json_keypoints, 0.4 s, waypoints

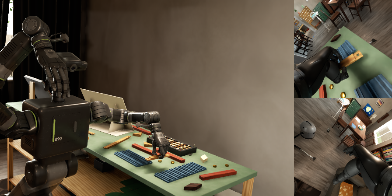R 421 -273 1363, 0 0 -100, 100 0 0, 96, tips 15 -12 123, 21 106 124, 4 106 125, -13 107 122, -28 104 102. L 302 434 923, 0 0 -100, -97 23 0, 11, tips 18 -29 107, 18 -64 108, 6 -45 63, -10 -43 56, -22 -41 51. Base. Camera 1371 -877 1572, -66 73 -19, 73 68 7
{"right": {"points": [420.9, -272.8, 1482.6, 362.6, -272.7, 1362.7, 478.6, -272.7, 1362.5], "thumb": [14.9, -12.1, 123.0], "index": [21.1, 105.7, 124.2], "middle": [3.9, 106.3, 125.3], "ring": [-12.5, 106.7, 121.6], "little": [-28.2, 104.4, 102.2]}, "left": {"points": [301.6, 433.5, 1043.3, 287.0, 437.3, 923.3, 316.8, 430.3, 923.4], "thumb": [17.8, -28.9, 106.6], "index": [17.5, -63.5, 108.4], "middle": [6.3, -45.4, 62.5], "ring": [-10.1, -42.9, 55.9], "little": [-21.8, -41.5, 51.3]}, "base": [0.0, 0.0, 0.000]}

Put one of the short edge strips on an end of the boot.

{"right": {"points": [421.0, -272.6, 1482.3, 362.7, -272.6, 1362.4, 478.7, -272.5, 1362.2], "thumb": [14.9, -12.0, 123.1]}, "left": {"points": [291.6, 519.0, 1072.0, 282.3, 521.0, 952.0, 301.9, 517.1, 952.0], "thumb": [17.7, -35.4, 103.8], "index": [19.0, -54.5, 104.5], "middle": [6.4, -44.6, 63.1], "ring": [-10.2, -43.2, 55.6], "little": [-21.1, -40.6, 52.1]}}
